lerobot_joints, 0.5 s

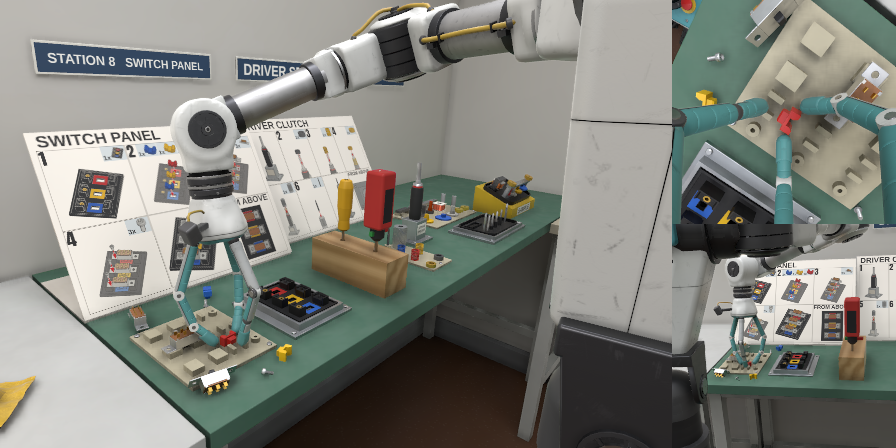R joints 90 30 -112 90 -84 71 -119, 470 -64 24, -14 1 -99, 99 -5 -14, 34, tips 0 -23 200, 20 12 200, -20 12 200. Torso joints 375. Camera 32 340 377, 52 -80 -30, -83 -55 4
{"j1.pos": 89.7, "j2.pos": 30.3, "j3.pos": -111.5, "j4.pos": 90.4, "j5.pos": -84.3, "j6.pos": 71.3, "j7.pos": -119.1, "grip.pos": 19, "thumb_x.pos": 0.0, "thumb_y.pos": -23.2, "thumb_z.pos": 199.7, "index_x.pos": 20.5, "index_y.pos": 11.8, "index_z.pos": 199.7, "middle_x.pos": -20.3, "middle_y.pos": 11.6, "middle_z.pos": 199.7, "t1.pos": 375.3}

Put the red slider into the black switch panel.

{"j1.pos": 89.7, "j2.pos": 30.3, "j3.pos": -111.5, "j4.pos": 90.5, "j5.pos": -84.4, "j6.pos": 71.2, "j7.pos": -119.1, "grip.pos": 10, "thumb_x.pos": 0.0, "thumb_y.pos": -14.1, "thumb_z.pos": 198.7, "index_x.pos": 11.0, "index_y.pos": 6.7, "index_z.pos": 197.7, "middle_x.pos": -10.8, "middle_y.pos": 6.5, "middle_z.pos": 197.8, "t1.pos": 375.4}
